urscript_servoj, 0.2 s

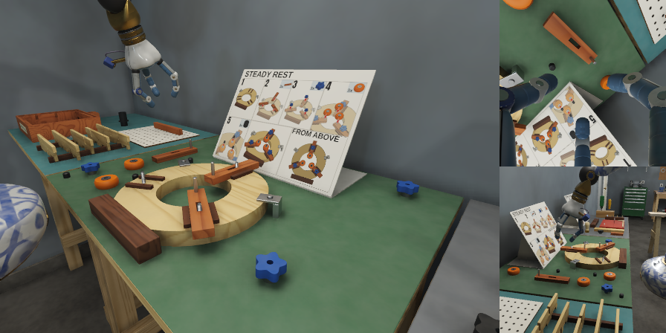R joints -13 16 5 102 -4 39 4, 564 154 200, 38 10 -92, 88 25 39, 62, tips 0 -39 147, 34 19 146, -34 19 147. Torso joints 536. Base. Camera 188 -589 279, 66 67 -35, 71 -70 -1
servoj([-0.2232, 0.2726, 0.0944, 1.7863, -0.0643, 0.6802, 0.0738])
rq_move(144)
set_thumb([0.000, -0.039, 0.147])
set_index([0.034, 0.019, 0.146])
set_middle([-0.034, 0.019, 0.147])
set_torso([0.536])
set_base([0.000, 0.000, 0.0000])

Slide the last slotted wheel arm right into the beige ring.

servoj([-0.1795, 0.3721, 0.1652, 1.6704, -0.1100, 0.7417, -0.1399])
rq_move(145)
